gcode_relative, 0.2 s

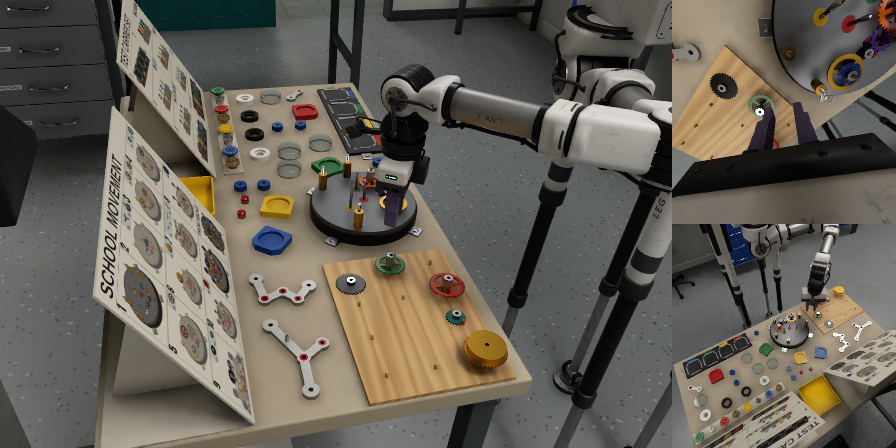R 608 84 94, 0 -1 -100, -54 -84 1, 27. Base. Camera 926 861 702, -21 -76 -61, -97 24 4

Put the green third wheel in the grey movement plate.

G91 G1 X9.7 Y27.4 Z-15.8
